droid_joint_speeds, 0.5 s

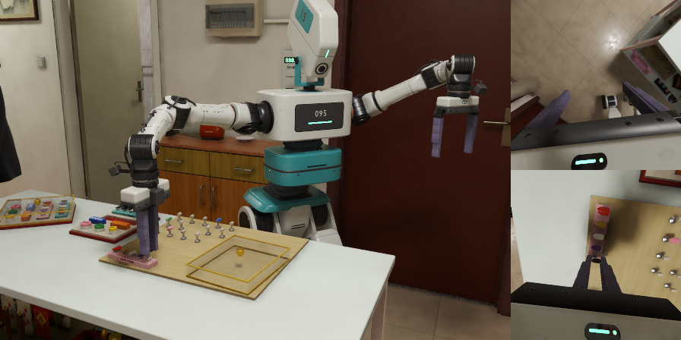R joints -58 110 37 50 113 -80 116, 411 -681 57, 0 0 -100, -60 80 0, 21. L joints 124 34 -111 75 -63 97 -143, 521 235 243, 0 0 -100, 0 -100 0, 128. Torso joints 288. Base. Camera 1497 -923 538, -87 43 -25, 44 90 0

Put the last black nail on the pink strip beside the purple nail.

[-0.03, 0.04, -0.08, -0.05, 0.09, 0.05, 0.03, 0.86, 0.00, 0.00, 0.00, 0.00, 0.00, 0.00, 0.00, 0.00, 0.000, 0.000, 0.000, 0.000]
